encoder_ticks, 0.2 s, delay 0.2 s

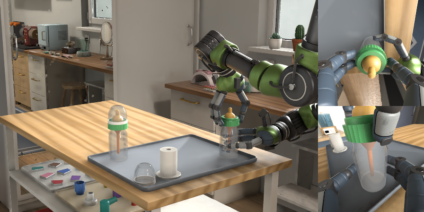R joints -24 9 50 93 -72 -24, 483 171 49, 55 82 -17, 83 -56 0, 51, tips 0 -33 145, 12 35 146, -12 35 146. L joints 0 6 100 41 -110 92, 487 175 122, 0 0 -100, -20 -98 0, 58, tips 0 39 145, 12 -36 146, -12 -36 146. Torso joints 775. Base. Camera -556 1227 497, 78 -58 -22, -60 -80 0
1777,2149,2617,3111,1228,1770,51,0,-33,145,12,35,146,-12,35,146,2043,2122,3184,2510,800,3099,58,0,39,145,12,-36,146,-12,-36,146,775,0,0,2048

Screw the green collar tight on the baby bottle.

1778,2150,2614,3111,1226,1767,36,0,-2,134,12,7,139,-12,7,138,2014,2020,3299,2358,1143,3577,63,0,41,145,12,-40,146,-12,-40,146,775,0,0,2048
